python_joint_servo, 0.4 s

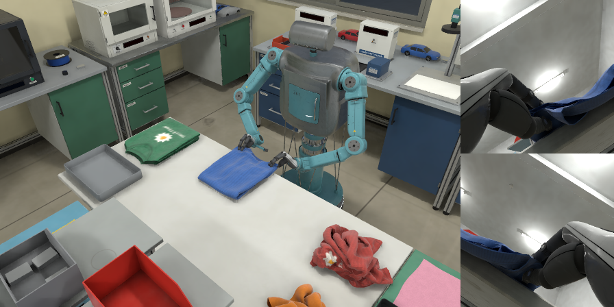R joints 41 31 -89 81 -99 -79 138, 526 -104 21, 96 27 -12, 12 3 99, 2, tips 16 35 126, 22 52 126, 6 53 126. L joints 34 29 -79 81 -105 -74 138, 524 98 22, 96 -24 -12, -12 3 -99, 3, tips 16 -34 125, 22 -51 126, 5 -52 126. Torso joints 248. Base. Camera 1668 1022 1204, -55 -58 -60, -70 71 -4
right.servo_j([0.716, 0.535, -1.552, 1.415, -1.725, -1.372, 2.414])
right.gripper.move(0.002)
right.move_thumb(0.016, 0.035, 0.126)
right.move_index(0.022, 0.052, 0.126)
right.move_middle(0.006, 0.053, 0.126)
left.servo_j([0.601, 0.504, -1.379, 1.416, -1.831, -1.290, 2.402])
left.gripper.move(0.003)
left.move_thumb(0.016, -0.034, 0.125)
left.move_index(0.022, -0.051, 0.126)
left.move_middle(0.005, -0.052, 0.126)
torso.move(0.248)
base.move(0.000, 0.000, 0.000)

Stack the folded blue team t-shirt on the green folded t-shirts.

right.servo_j([0.774, 0.656, -1.527, 1.702, -1.555, -1.233, 2.228])
right.gripper.move(0.000)
right.move_thumb(0.020, 0.073, 0.108)
right.move_index(0.019, 0.028, 0.115)
right.move_middle(0.005, 0.041, 0.120)
left.servo_j([0.609, 0.616, -1.310, 1.712, -1.645, -1.116, 2.186])
left.gripper.move(0.000)
left.move_thumb(0.019, -0.068, 0.109)
left.move_index(0.018, -0.029, 0.115)
left.move_middle(0.005, -0.041, 0.120)
